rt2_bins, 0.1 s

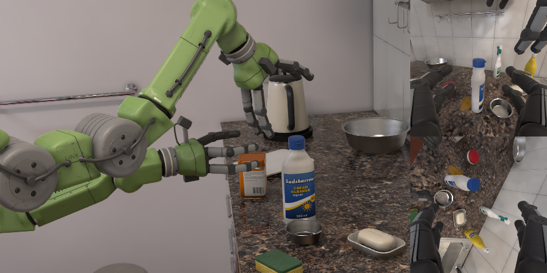R 771 -76 300, 62 8 -78, 77 9 63, 126, tips 18 -74 147, 18 74 147, -18 74 147, -18 -74 147. L 719 -1 194, 97 -23 0, -23 -97 0, 88, tips 18 53 147, 18 -52 147, -18 -52 147, -18 52 147. Camera -23 -1156 646, 47 83 -29, 86 -51 -8

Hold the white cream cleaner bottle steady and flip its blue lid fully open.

0 128 128 120 128 128 128 0 128 128 128 128 128 128 128 128 128 128 128 128 128 128 120 128 128 128 76 128 128 128 128 128 128 128 128 128 128 128 128
